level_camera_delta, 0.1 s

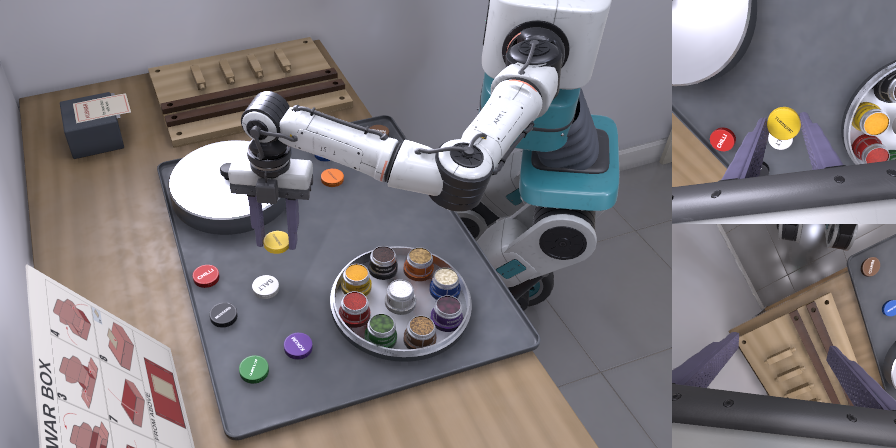R -31 730 1541, 0 100 0, -25 0 -97, 128. L -114 904 900, -1 100 -1, 99 1 -13, 46. Base. Camera 983, -1 69 72, 100 1 0

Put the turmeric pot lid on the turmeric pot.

R500500500 L546496483501500499490 B500500500
